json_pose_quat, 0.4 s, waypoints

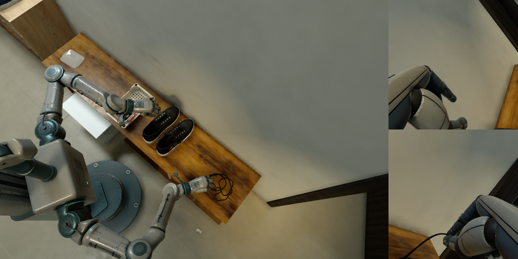R 669 -254 554, 66 -10 -74, 74 -11 67, 0, tips 17 44 123, 17 55 121, 7 35 74, -8 29 64, -17 31 57. L 543 137 714, 48 -16 -86, -82 28 -50, 13, tips 15 -25 122, 15 -70 123, 6 -36 87, -9 -31 79, -18 -32 70. Camera 466 -383 1849, 18 31 -94, 91 -42 4
{"right": {"position": [0.669, -0.254, 0.554], "rotation": [0.274, 0.707, 0.610, 0.232], "gripper": 0.000, "thumb": [0.017, 0.044, 0.123], "index": [0.017, 0.055, 0.121], "middle": [0.007, 0.035, 0.074], "ring": [-0.008, 0.029, 0.064], "little": [-0.017, 0.031, 0.057]}, "left": {"position": [0.543, 0.137, 0.714], "rotation": [0.153, -0.561, 0.786, -0.210], "gripper": 0.013, "thumb": [0.015, -0.025, 0.122], "index": [0.015, -0.070, 0.123], "middle": [0.006, -0.036, 0.087], "ring": [-0.009, -0.031, 0.079], "little": [-0.018, -0.032, 0.070]}}

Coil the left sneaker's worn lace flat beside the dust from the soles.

{"right": {"position": [0.662, -0.325, 0.489], "rotation": [0.253, 0.714, 0.616, 0.216], "thumb": [0.017, 0.061, 0.116], "index": [0.019, 0.043, 0.117], "middle": [0.007, 0.034, 0.072], "ring": [-0.009, 0.029, 0.063], "little": [-0.016, 0.030, 0.058]}, "left": {"position": [0.544, 0.136, 0.714], "middle": [0.006, -0.037, 0.087], "ring": [-0.009, -0.031, 0.078]}}
